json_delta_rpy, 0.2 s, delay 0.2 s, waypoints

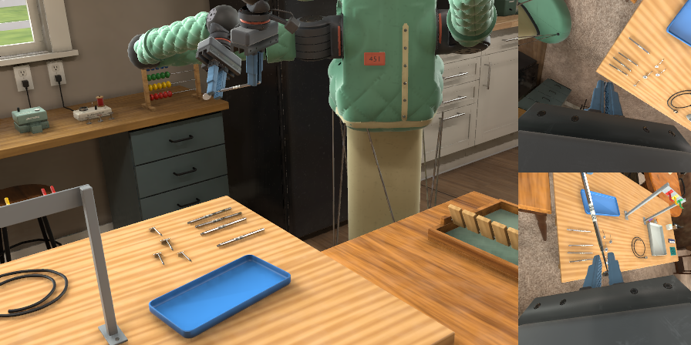R 691 -436 1097, 74 -1 -68, 57 -52 63, 13. L 755 -328 1139, -16 -10 -98, 88 -47 -10, 5. Camera 2005 -106 1402, -92 -17 -36, -15 99 -6

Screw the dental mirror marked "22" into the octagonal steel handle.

{"right": {"position": {"x": -1.3, "y": 1.7, "z": -1.0}, "rotation": {"roll": -11.2, "pitch": -21.2, "yaw": -4.2}}, "left": {"position": {"x": 2.6, "y": -2.6, "z": -1.4}, "rotation": {"roll": 9.1, "pitch": 13.9, "yaw": 5.2}, "grip": 0.00}}
